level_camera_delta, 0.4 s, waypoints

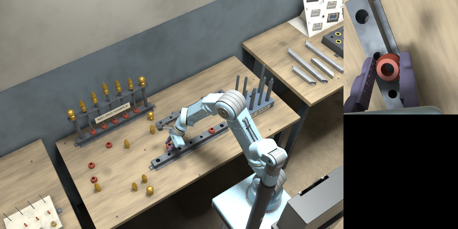R -103 1487 975, -54 81 -21, -35 0 94, 31. Base. Camera 1562, -4 79 61, 100 6 0

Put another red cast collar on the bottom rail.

R589498534500500500469 B500500500
